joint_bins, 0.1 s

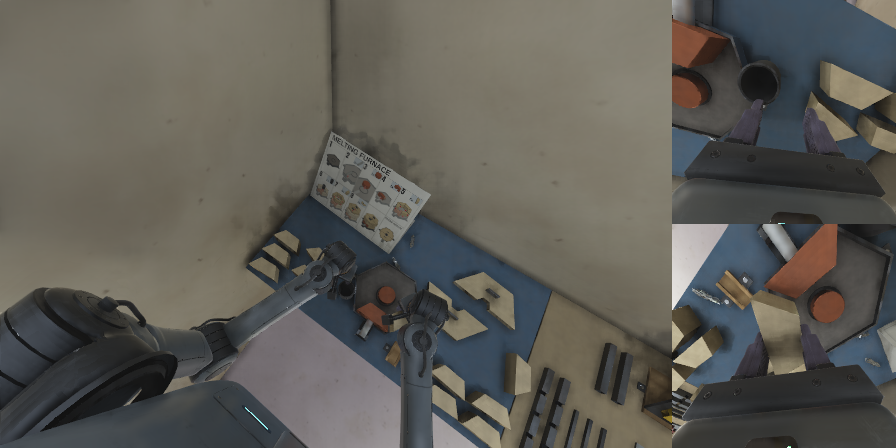R joints -1 1 -27 94 20 -92 37, 390 -102 138, -1 0 -100, 50 86 0, 45. L joints -6 1 -18 94 9 -88 19, 379 141 112, 0 -1 -100, -17 99 -1, 57. Torso joints 682. Base. Camera 209 35 973, 34 24 -91, 58 -81 0

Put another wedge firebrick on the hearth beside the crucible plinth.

128 128 128 128 128 128 128 90 128 128 133 128 140 129 141 154 128 128 128 128
